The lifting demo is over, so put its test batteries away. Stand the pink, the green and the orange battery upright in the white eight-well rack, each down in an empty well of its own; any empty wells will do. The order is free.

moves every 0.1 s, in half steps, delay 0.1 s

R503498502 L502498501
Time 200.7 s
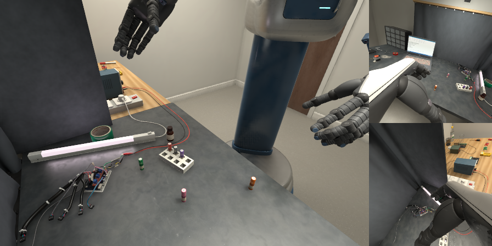C533 R468522392483565426427542554136t521485675i530648677m506649678r482650673l460647646e446449511 L596570369430568523536506593136t521515675i530352677m506351678r482350673l460353646e729575450

Ri499500500m500497500
Ri497500500m500473498r500485502l500497502
Ri494500500m501438479r501441491l502469509 L503498502
Ri493500499m502423446r502416458l509424494
Rm503444439r503429424l510413454
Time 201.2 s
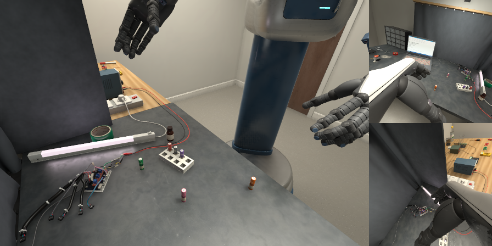C533 R468522392483565426427542554119t521485675i525648677m506601666r483608670l461627654e446449511 L596570369430568523536506593136t521515675i530352677m506351678r482350673l460353646e729575450

Rm502476456r501467433l506445433
Rm501495483r501494465l502484452
Rm500499491l500502479
Ri499501500m500500494r501501498l501502493
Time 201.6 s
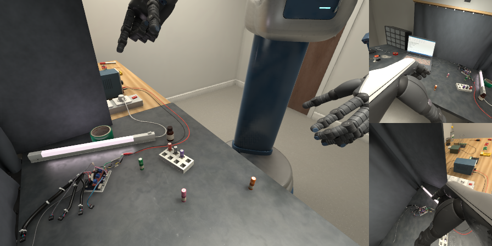C533 R468522392483565426427542554097t521484675i522643678m509562611r485557596l469554591e446449511 L596570369430568523536506593136t521515675i530352677m506351678r482350673l460353646e729575450

R502502501499504494500t500503501i499498500l501501495 L517498499
R502510497497510486500t500507501i500494500 L540498493
R502518494494514477500t500510501i500491500 L561498490
R501524491493518470500t500511501i500491500 L570498488
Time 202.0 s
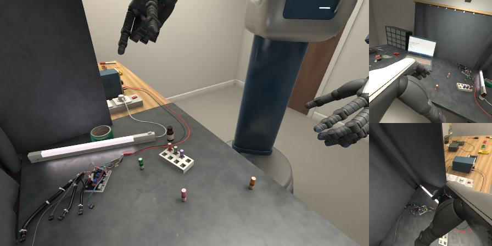C533 R468524391484565426432547556089t522490676i521638678m509562606r486557594l470555585e446450511 L601570368430568523536506593136t521515675i530352677m506351678r482350673l460353646e736572450

R500526493495520468500t500510500i500491500 L571500489
R500528493495520468500t500510500i500490500 L571498486
R500530493493520467500t500511500i500489500 L570500488
R500528493493522467500t500511500i500489500 L570498488
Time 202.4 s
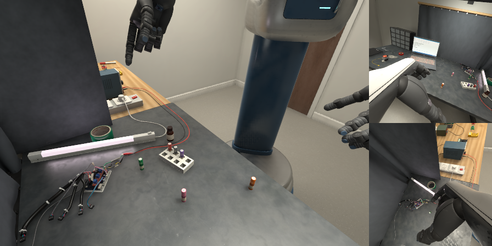C533 R468530389488565425454564562070t522503677i521626678m509562606r486557594l470555585e446450512 L616570364430568522536506593136t521515675i530352677m506351678r482350673l460353646e750564452

R500526493495522468500t500511500i500489500 L561498490
R500528493495520468500t500510500i500489500 L549500491
R500528493493520470500t500510500i500489500 L530500493
R500528496493522470500t500510500i500489500 L514500500
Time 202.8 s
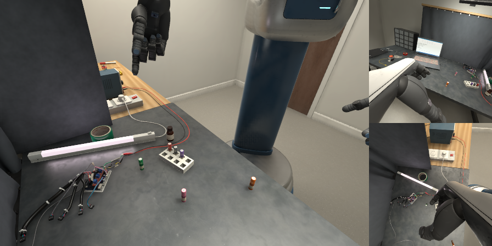C533 R468537386491563423481575564049t522516677i521612678m509562606r486557594l470555585e446450513 L627570362430568522536506593136t521515675i530352677m506351678r482350673l460353646e758557453

R500528496493522470500t500510500i500495500
R500528496493522470500t500510500i500495500
R502528494493524470500t500502499i500495499m500500499r500500499l500500499
R502528494493524470500t500510498i501484497m500500496r500500496l500501497
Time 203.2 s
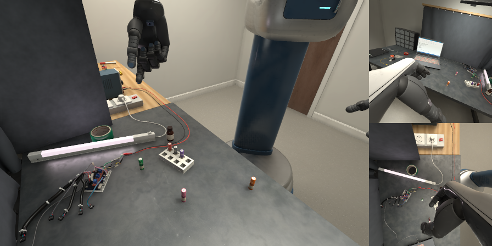C533 R467543384491561422510579561033t522528677i522604678m509562606r486557594l470555585e447450513 L628570362430568523536506593136t521515675i530352677m506351678r482350673l460353646e759557453

R503528495495524471500t500501500i500499500m500501500r500499500l501500500
R502528497494524472500t500504500i500499500m500500501r500500501l501500500
R502528497492524471500t500498501i499507501l501500502
R503528495492524471500m500500501
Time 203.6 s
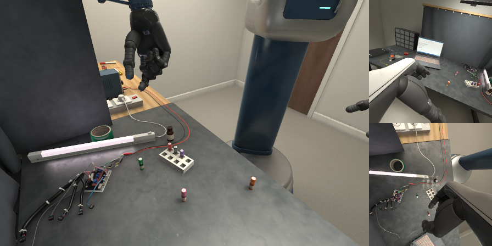C533 R467550382489560421538576552027t522532676i522599677m509562605r486557593l470555584e447451513 L628570362430568523536506593136t521515675i530352677m506351678r482350673l460353646e759557453

R503528495492524471500
R505530496492526471500
R502528497493526474500
R504528498493526474500
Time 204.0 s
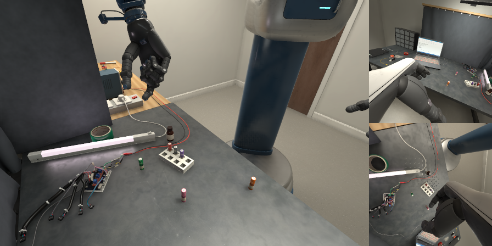C533 R467556381485558420562568538030t522531677i522601678m509562605r486557594l470556585e446452513 L628570362430568523536506593136t521515675i530352677m506351678r482350673l460353646e759557453

R505528496493528474500
R505528496493528474500
R507528497492528476500
R506528494492528476500
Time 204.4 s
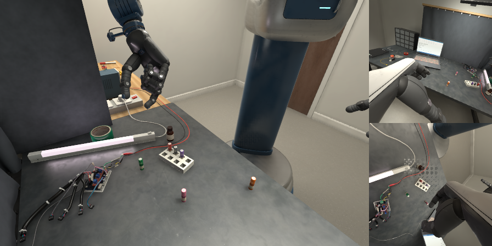C533 R467562379480558421580556520030t522531677i522601678m509562605r486557594l470556585e446454513 L628570362430568523536506593136t521515675i530352677m506351678r482350673l460353646e759557453

R506528494492528476500
R506528494494528477500
R507528497492530478500
R508528495492530478500
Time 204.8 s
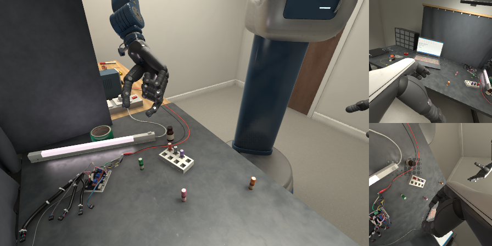C533 R467569377473558424591541499030t522531677i522601678m509562605r486557594l470556585e446458512 L628570362430568523536506593136t521515675i530352677m506351678r482350673l460353646e759557453

R508528495492532478500
R508526495494532480500
R507522497496526483500
R507514497496518488500
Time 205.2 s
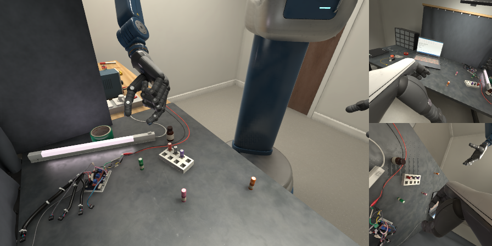C533 R467575376464560429593526475030t522531677i522601678m509562605r486557594l470556585e445462510 L628570362430568523536506593136t521515675i530352677m506351678r482350673l460353646e759557453

R506508499497512493500
R506506499497512493500
R504508500497512493500e497502486 Le496502495
R504508500499512494500e496500483 Le497502498
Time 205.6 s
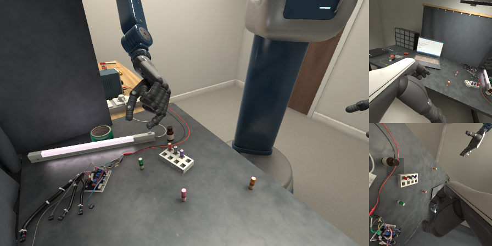C533 R467578376461562431592519465030t522531677i522601678m509562605r486557594l470556585e445463509 L628570362430568523536506593136t521515675i530352677m506351678r482350673l460353646e759557453

R503508499500512493500e497500486
R504508498498514492500e497508486
R504508498497514493500e498514492
R504508500499512494500
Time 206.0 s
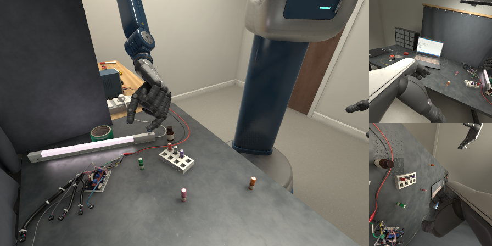C533 R467581375458563435589514457030t522531677i522601678m509562605r486557594l470556585e444464506 L628570362430568523536506593136t521515675i530352677m506351678r482350673l460353646e759557453

R504508500500512493500
R504514498498520489500
R503520495498530484500
R503524495499534483500
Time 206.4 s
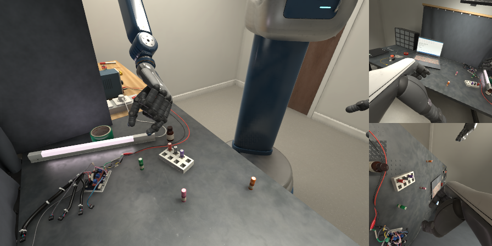C533 R467584375455566440583507445030t522531677i522601678m509562605r486557594l470556585e444470507 L628570362430568523536506593136t521515675i530352677m506351678r482350673l460353646e759557453

R505526496499536483500
R505524496499536483500
R505524496501534484500
R504524493503534485500
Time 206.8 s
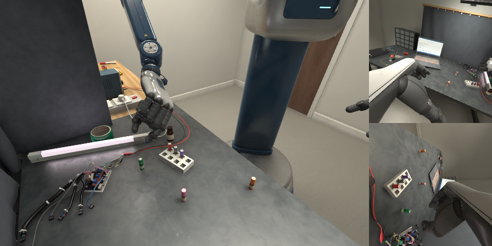C533 R467591374450573453567497425030t522531677i522601678m509562605r486557594l470556585e446483509 L628570362430568523536506593136t521515675i530352677m506351678r482350673l460353646e759557453

R504526493503536485500
R504524493503536485500
R503522495503536485500
R502524494505536484500
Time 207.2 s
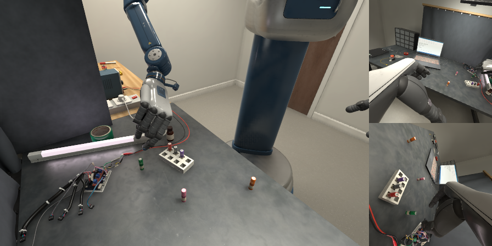C533 R467597373449580468544493411030t522531677i522601678m509562605r486557594l470556585e448496509 L628570362430568523536506593136t521515675i530352677m506351678r482350673l460353646e759557453

R502524494505534484500
R502520497505528489500
R503514499503520492500
R503504499502512497500
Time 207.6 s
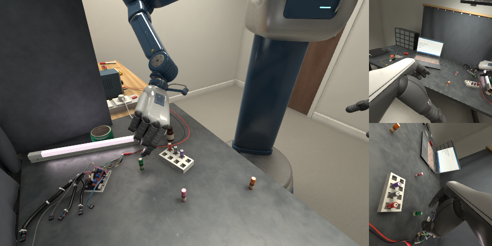C533 R467603373453587483522493403030t522531677i522601678m509562605r486557594l470556585e451506507 L628570362430568523536506593136t521515675i530352677m506351678r482350673l460353646e759557453

hold
hold
hold
hold
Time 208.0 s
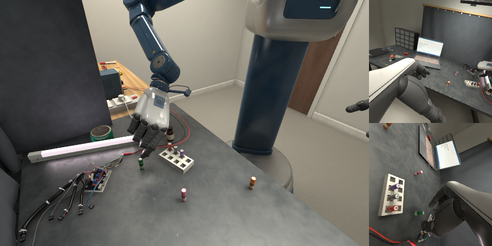C533 R467603373453587485519494402030t522531677i522601678m509562605r486557594l470556585e452507507 L628570362430568523536506593136t521515675i530352677m506351678r482350673l460353646e759557453

R502498501
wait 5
R503494502 L505498503
hold
hold
hold
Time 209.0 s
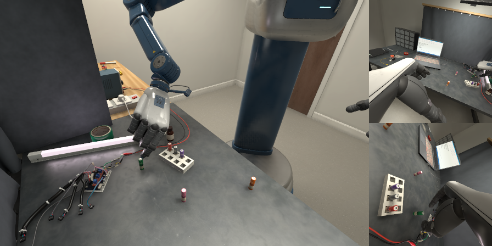C533 R467603373453587485519493402030t522531677i522601678m509562605r486557594l470556585e452507507 L628570362430568523536506593136t521515675i530352677m506351678r482350673l460353646e759557453

R495506490t500504500i500499500
R488516478t500506500i500497500
R489524481
R494528491t499504500i499497500
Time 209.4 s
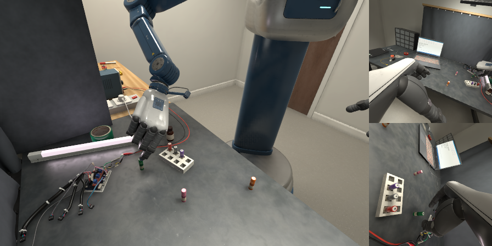C533 R465606370453587486519494402025t522535677i522600678m509562605r486557594l470556585e453512505 L628570362430568523536506593136t521515675i530352677m506351678r482350673l460353646e759557453

R501528498t499504500i499497500
R502524501i500497500
R502516501t500504500i500496500
R503510502t500504500i500496500
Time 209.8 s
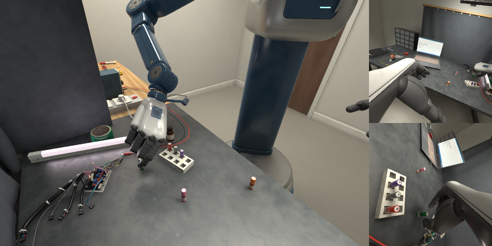C533 R465612369453587485519494402019t521539677i522597678m509562605r486557594l470556585e455516505 L628570362430568523536506593136t521515675i530352677m506351678r482350673l460353646e759557453

R503504502t500504500i500496500
Rt500504500i500496500
Rt500504500i500496500
Rt500504500i500496500
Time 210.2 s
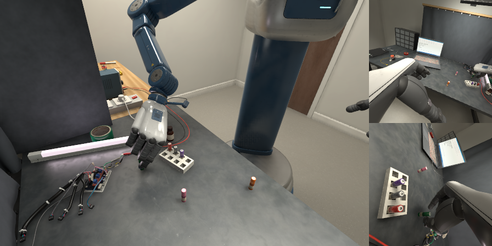C533 R465613369453587485519493402012t521544677i522593678m509562605r486557594l470556585e455517505 L628570362430568523536506593136t521515675i530352677m506351678r482350673l460353646e759557453

Rt500504500i500496500
Rt500504500i500496500
Rt500504500i500495500
Rt500504500i500495500
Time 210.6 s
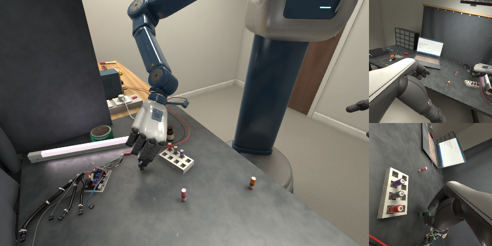C533 R465613369453587485519493402005t522549677i522588678m509562605r486557594l470556585e455517505 L628570362430568523536506593136t521515675i530352677m506351678r482350673l460353646e759557453

Rt500504500i500495500
Rt500504500i501495500
R502492501t500501499i500498499
R502474504500496500500t500504498i500495498m500500498r500500498l500500498
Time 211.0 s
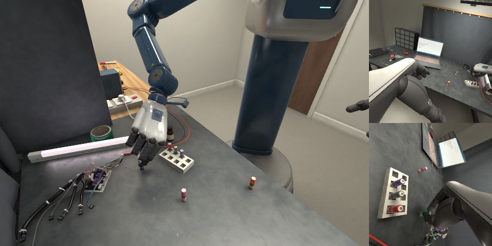C533 R465613369453587485519493402000t522552677i522584679m509562605r486557594l470556585e455517505 L628570362430568523536506593136t521515675i530352677m506351678r482350673l460353646e759557453

R506450506500492500500t501508497i501492497m500499495r500500496l500500496
R513426513498484499500t501510497r500500496l501500496
R524416522500474500500m500500495r500500496l501501496
R544430538500468500500m500500495r500500496l501501496
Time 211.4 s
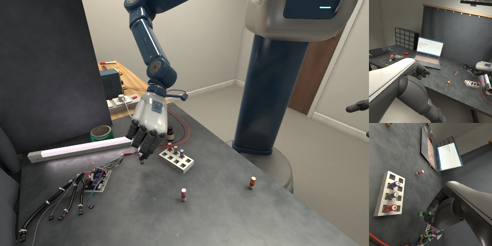C533 R467602371455587480527493404000t522552676i523583678m509561601r486557590l470556581e450501507 L628570362430568523536506593136t521515675i530352677m506351678r482350673l460353646e759557453

R565454551501468498500r500500496
R574486559501470498500m500500496r500501496l500501497
R567508555501472498500m500500496r500501496l500501497
R546532539503480499500
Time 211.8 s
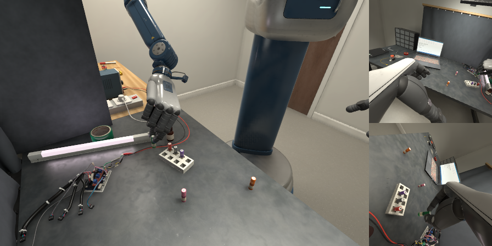C533 R480595380460587470548493413000t522552676i523583678m509562596r486557585l470557577e446486509 L628570362430568523536506593136t521515675i530352677m506351678r482350673l460353646e759557453

R524542522503486499500t501508498m500500496r500501496l500501497
R510540511m500500496l500501497 L502498501
R504526505
Rm500501497r499502498l500501499
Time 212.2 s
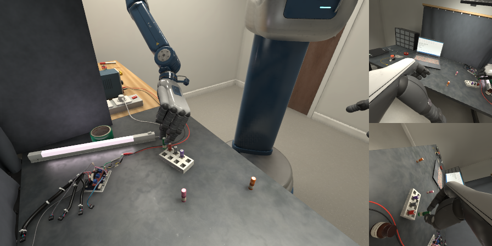C533 R484603383462587468556494417000t522552676i523583678m509562591r486558581l469559573e448492510 L628570362430568523536506593136t521515675i530352677m506351678r482350673l460353646e759557453

R503500502
hold
hold
R501498503 L502498501
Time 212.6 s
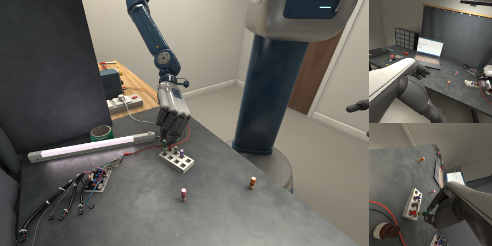C533 R484604383463587468555493417000t522552676i523583678m509563589r486560580l469560572e448492510 L628570362430568523536506593136t521515675i530352677m506351678r482350673l460353646e759556453

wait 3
R501498503
R497500505
R497504505
R498508503
R502508501
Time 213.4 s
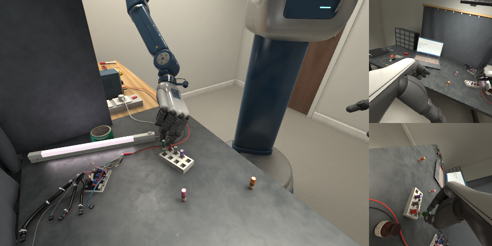C533 R484605384463587468555493417000t522552676i523583678m509563589r486560580l469560572e448492511 L628570362430568523536506593136t521515675i530352677m506351678r482350673l460353646e759557453

R502508501
R503508502
R503508502
R503508502
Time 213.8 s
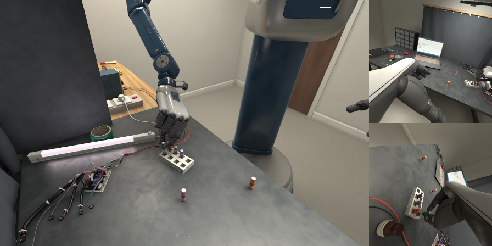C533 R484607384463587468555493417000t522552676i523583678m509563589r486560580l469560572e448495511 L628570362430568523536506593136t521515675i530352677m506351678r482350673l460353646e759557453

R502506501
R501506503
R502496504
hold
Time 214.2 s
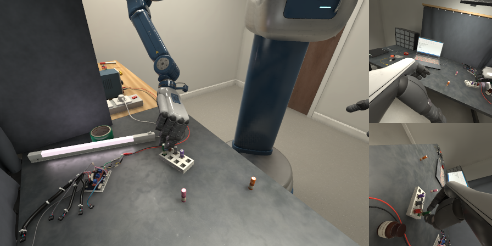C533 R484609384463587468555493417000t521553676i523583678m509563589r486560580l469560572e449496511 L628570362430568523536506593136t521515675i530352677m506351678r482350673l460353646e759557453

R502496501
hold
hold
hold
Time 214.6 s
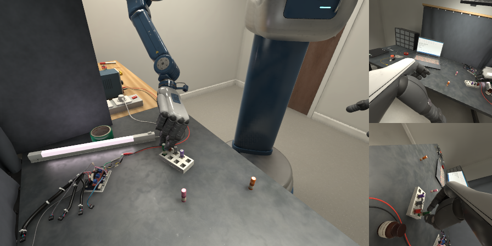C533 R484608384463587468555493417000t521553676i523583678m509563589r486560580l469560572e449496511 L628570362430568523536506593136t521515675i530352677m506351678r482350673l460353646e759557453

hold
R502498504
R502500504
R502504504
R502496501
hold
R502496501
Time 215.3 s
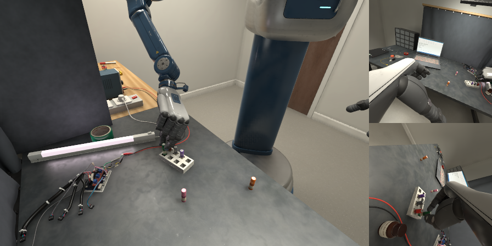C533 R484608384463587468555493417000t521553676i523583678m509563589r486560580l469560572e449496511 L628570362430568523536506593136t521515675i530352677m506351678r482350673l460353646e759557453

hold
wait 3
R503496502
R503494502
R504494500
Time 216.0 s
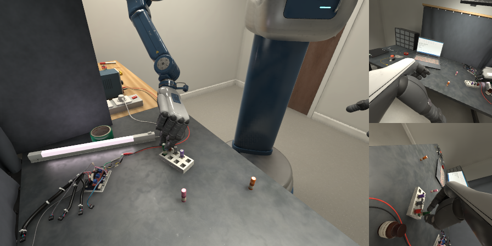C533 R484608384463587468555493417000t521553676i523583678m509563589r486560580l469560572e449496511 L628570362430568523536506593136t521515675i530352677m506351678r482350673l460353646e759557453

R504496500
R504500500
R503504502
R503506502
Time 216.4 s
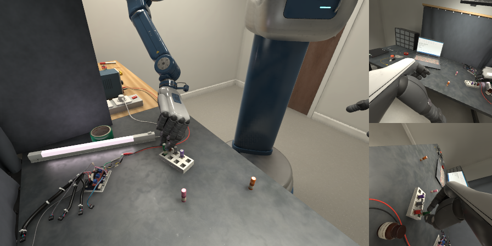C533 R484609384462587468555493417000t521553676i523583678m509563589r486560580l469560572e449497511 L628570362430568523536506593136t521515675i530352677m506351678r482350673l460353646e759557453

R502496501
R501496503t503508498m500501500r500501499
hold
hold
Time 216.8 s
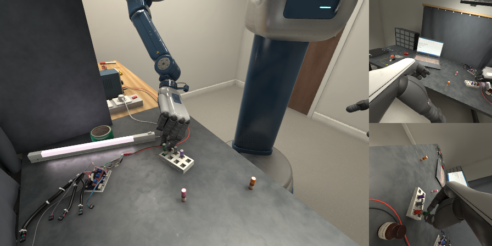C533 R484609384463587468555493417000t522553676i523583678m509564589r486561579l469560572e449497511 L628570362430568523536506593136t521515675i530352677m506351678r482350673l460353646e759557453

hold
hold
hold
R502494501t500505498i500496499
R501494503t500503499i500498499m500499502r500500501l501499501
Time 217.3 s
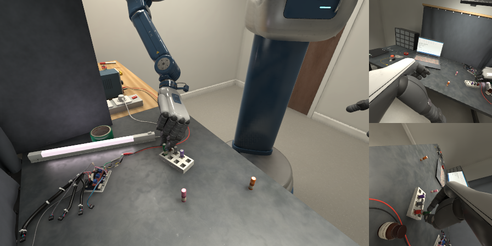C533 R484609384463587468555493417000t523553676i523583678m509564589r486561579l469560572e449496511 L628570362430568523536506593136t521515675i530352677m506351678r482350673l460353646e759557453

R500494504m500499504r500499503l501499503
R497496505t500502499m500499505r500499504l501498503
R498500503l501499503
R501504503
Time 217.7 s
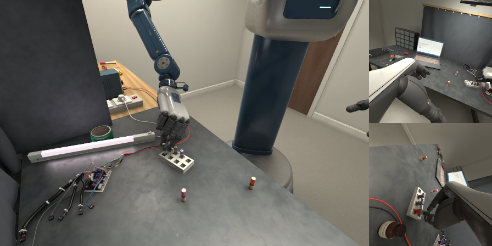C533 R484608384463587468555493417000t523553676i522584678m510563593r486559583l469558575e449496511 L628570362430568523536506593136t521515675i530352677m506351678r482350673l460353646e759557453

R502506504m500500502r500500502
R501504503
R502496501
Rt499502500
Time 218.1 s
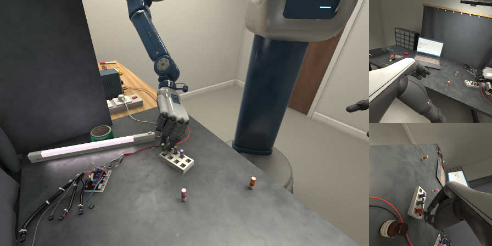C533 R484610384463587468555493417000t523554675i523582677m510563595r486559585l470558576e449497511 L628570362430568523536506593136t521515675i530352677m506351678r482350673l460353646e759557453

Ri500499500
hold
hold
hold
